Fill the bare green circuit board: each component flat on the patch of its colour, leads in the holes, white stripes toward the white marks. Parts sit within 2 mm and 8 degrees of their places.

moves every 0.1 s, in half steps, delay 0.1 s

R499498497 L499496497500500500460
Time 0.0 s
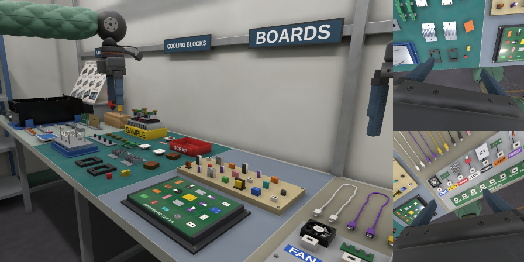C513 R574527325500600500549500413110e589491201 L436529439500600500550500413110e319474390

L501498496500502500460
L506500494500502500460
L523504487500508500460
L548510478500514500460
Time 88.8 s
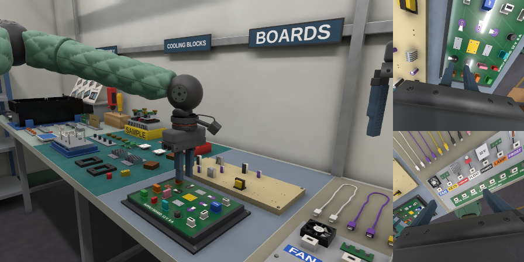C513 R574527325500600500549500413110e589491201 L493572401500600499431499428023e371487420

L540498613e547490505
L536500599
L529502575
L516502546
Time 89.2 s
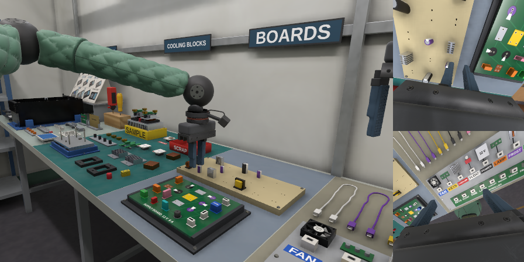C513 R574527325500600500549500413110e589491201 L501573424500600499431499428023e377486421

L504504518
hold
L501498498
hold
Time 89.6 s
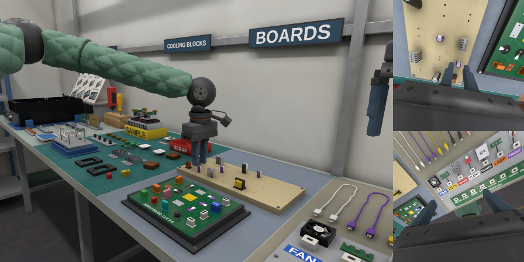C513 R574527325500600500549500413110e589491201 L502574428500600499431499428023e380485421

hold
hold
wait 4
L497496497
hold
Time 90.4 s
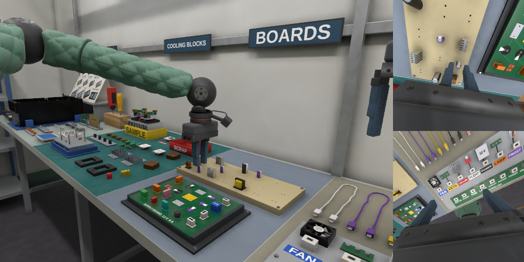C513 R574527325500600500549500413110e589491201 L503574428500600500431500428023e380485421

hold
hold
L501502496
L501510496
L499516497
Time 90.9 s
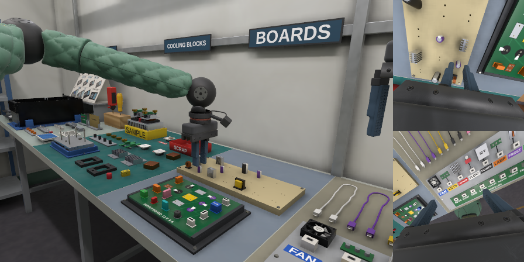C513 R574527325500600500549500413110e589491201 L502575428500600500431500428023e380485421

L496516499
L496514499
L499510497
hold
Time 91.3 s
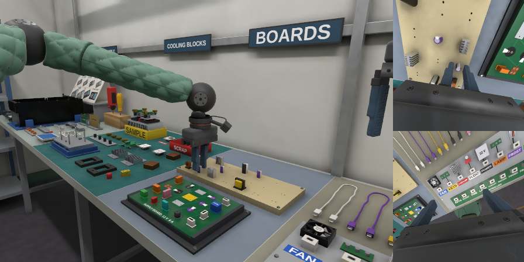C513 R574527325500600500549500413110e589491201 L502578428500600500431500428023e381486422

hold
L499496497500500500477
L499496497
hold
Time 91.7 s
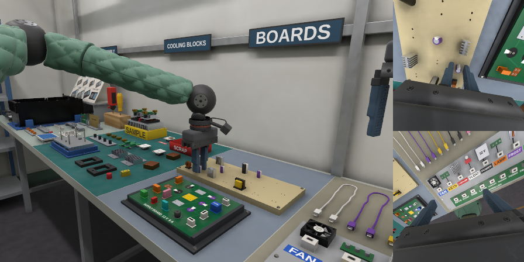C513 R574527325500600500549500413110e589491201 L502579428500600499431500428023e381486422

hold
hold
hold
L499486497
L499478497503498499500
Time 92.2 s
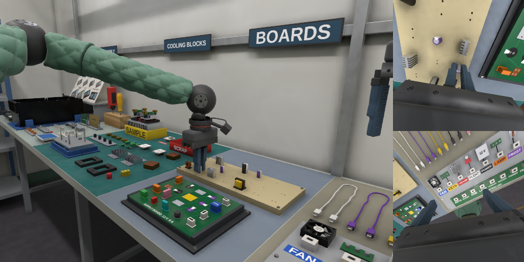C513 R574527325500600500549500413110e589491201 L502579428500600499431499428012e381486422

L498468493503496499500
L497466484500490500500
L495474458499468502500
L493486428499444502500e511486498
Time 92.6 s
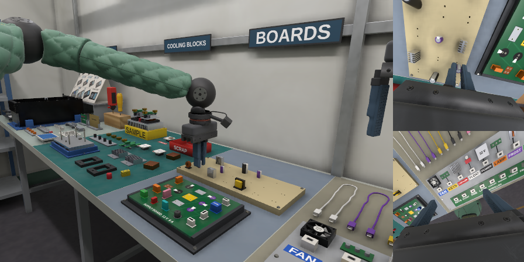C513 R574527325500600500549500413110e589491201 L502574426500600500435500424012e380485421

L491494404500426500500
L488496392500416500500
L488496388500412500500e530452487
L487496384500408500500e537444483
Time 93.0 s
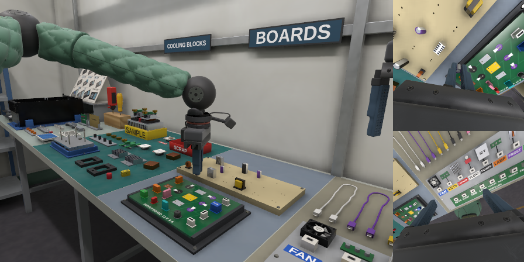C513 R574527325500600500549500413110e589491201 L500573407500600500483500401012e380481420

L487496384498408499500
L488498386498410499500
L488500392498414499500
L491502410498428499500
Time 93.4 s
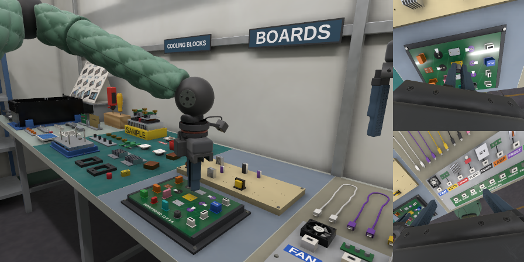C513 R574527325500600500549500413110e589491201 L498573383500600501546500411012e385470416

L492504432498446499500
L496506461500468500500
L498504482
hold
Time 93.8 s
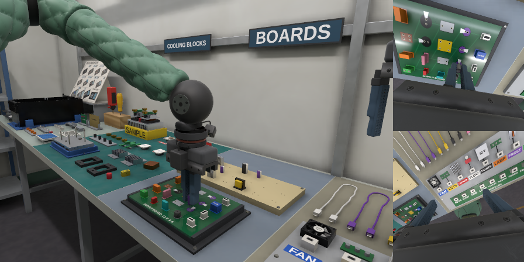C513 R574527325500600500549500413110e589491201 L497575372500600501572500431012e392462413

L498498499
hold
hold
hold
L501500498
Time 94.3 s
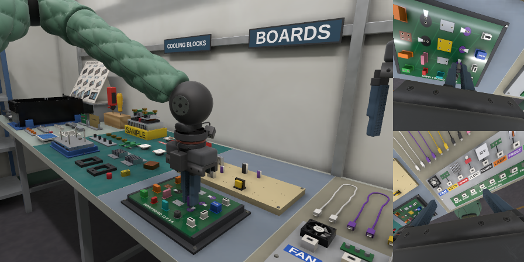C513 R574527325500600500549500413110e589491201 L497575372500600500572500431012e392462413

L499504497
L499508497
L499508497
L501506498
